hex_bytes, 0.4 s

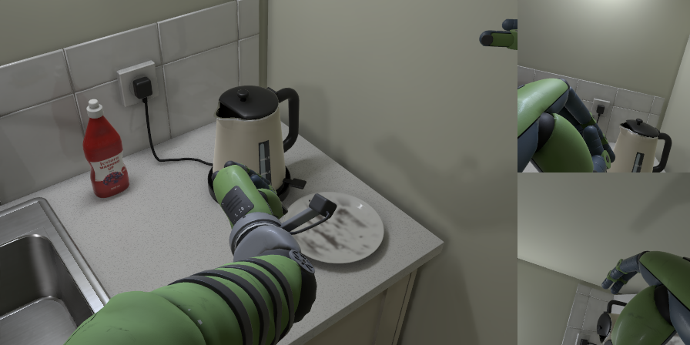R 268 270 568, -85 11 52, 52 32 79, 118, tips 15 -28 141, 23 110 144, 6 110 144. L 9 516 602, 26 55 79, 74 42 -53, 0, tips 22 -48 91, 15 -41 144, 6 -34 81. Camera 800, 0 63 77, 100 0 0

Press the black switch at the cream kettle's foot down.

80180B80480080080000080080080080080080080080080092C80BC82817657A17FFF800800800800800800800800800
